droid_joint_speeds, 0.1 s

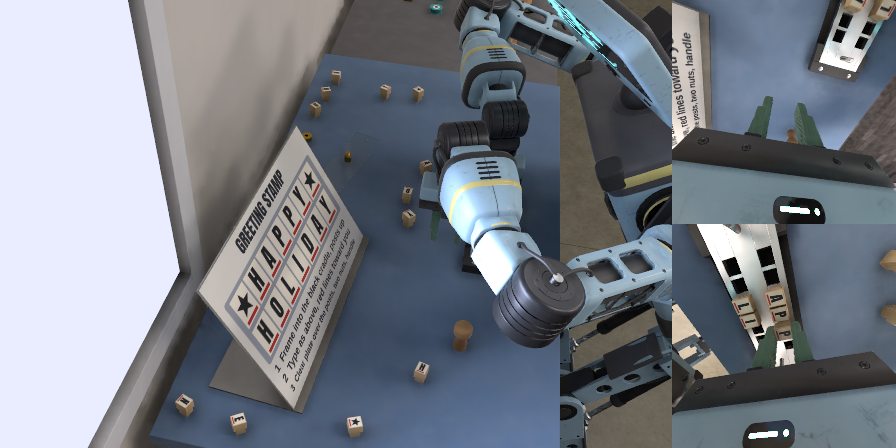R joints 138 18 -100 123 -79 77 21, 348 -23 56, 0 1 -100, 99 -13 0, 21. L joints 134 40 -87 116 103 -96 -20, 440 154 128, 0 0 -100, -99 11 0, 32. Torso joints 347. Base. Camera 563 1089 1033, 6 -72 -69, -99 -10 2

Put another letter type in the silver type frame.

[-0.07, 0.00, -0.07, 0.03, -0.12, -0.04, 0.03, 0.91, 0.00, 0.00, 0.00, 0.00, 0.00, 0.00, 0.00, 0.71, 0.000, 0.000, 0.000, 0.00]
